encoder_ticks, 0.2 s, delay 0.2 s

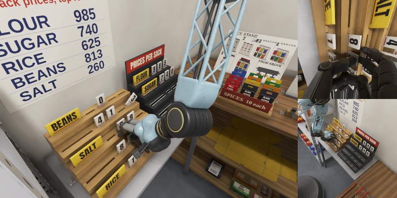R joints 42 60 30 133 18 -52 -35, 638 -135 888, 62 -18 -77, 74 -22 64, 4, tips 0 9 162, 30 50 178, 0 36 178, -30 -25 119. Torso joints 658. Camera 456 196 1364, 29 -74 -61, -93 -37 1
2521,2731,2393,3565,2254,1460,1652,4,0,9,162,30,50,178,0,36,178,-30,-25,119,658

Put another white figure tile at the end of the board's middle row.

2521,2731,2394,3565,2253,1460,1652,2,0,9,162,30,50,179,0,32,178,-30,-25,119,658
